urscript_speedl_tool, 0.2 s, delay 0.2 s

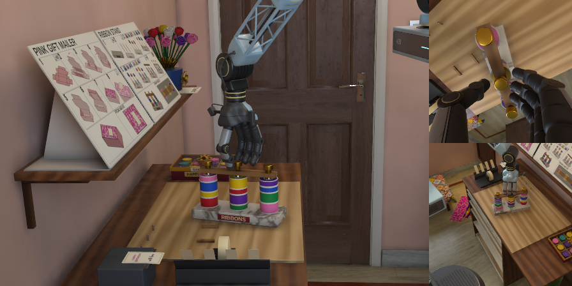R 47 487 1680, 0 100 0, 67 0 74, 43, tips 0 -34 176, 30 32 178, 0 32 178, -30 32 178. Camera 680, -1 25 97, 100 4 0

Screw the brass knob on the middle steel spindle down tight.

speedl(in_tool([0.002, -0.002, -0.001, -0.01, 0.00, -1.58]), a=5)
rq_move(182)
set_thumb([0.000, 0.000, 0.000])
set_index([0.000, 0.000, 0.000])
set_middle([0.000, 0.000, 0.000])
set_ring([0.000, 0.000, 0.000])
